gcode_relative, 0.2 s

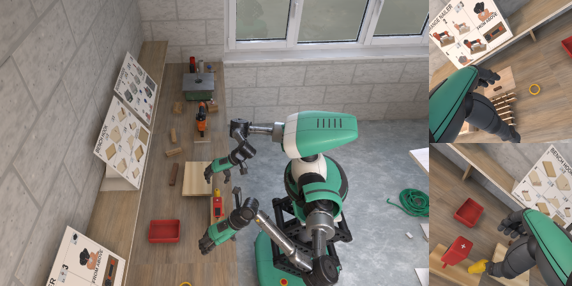R 461 36 1091, 13 0 -99, 99 2 13, 61, tips 15 9 124, 21 85 126, 4 85 125, -12 86 122, -28 88 110. L 462 385 1162, 1 -1 -100, -98 -20 0, 96, tips 15 12 123, 21 -106 124, 4 -106 125, -13 -107 122, -28 -104 102. Base. Camera 451 1020 2256, 1 -73 -69, -100 1 -3

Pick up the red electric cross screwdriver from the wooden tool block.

T1 G91 G1 X-7.6 Y41.4 Z-5.1 A-0.4 B4.8 C0.4 S60.7
T2 G91 G1 X1.3 Y12.7 Z1.0 A-0.1 B0.1 C1.0 S96.0
